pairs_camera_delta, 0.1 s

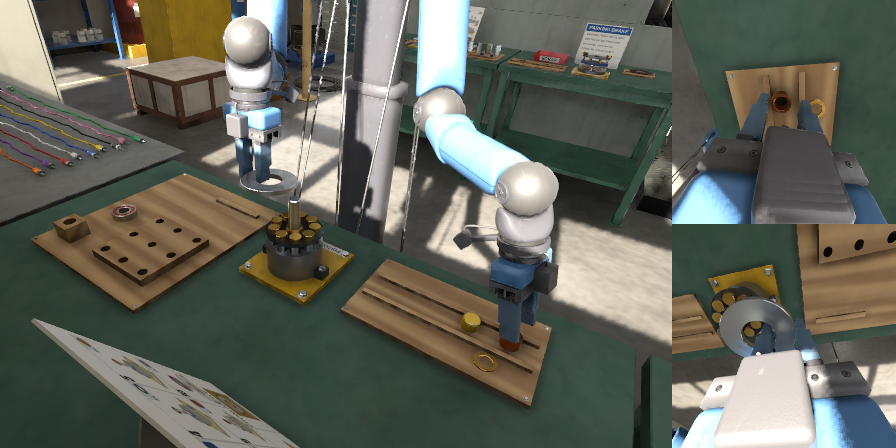R -152 -97 760, -6 86 50, -84 -31 45, 32. L 285 157 638, 12 92 38, -74 34 -58, 44. Base. Camera 516, 5 -83 -55

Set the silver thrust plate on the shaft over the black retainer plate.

R: position x=+32 y=+11 z=-20 rotation rx=+2.1 ry=+0.2 rz=-0.1 grip=-31 | L: position x=+0 y=+0 z=+0 rotation rx=+0.1 ry=+0.0 rz=+0.0 grip=+1
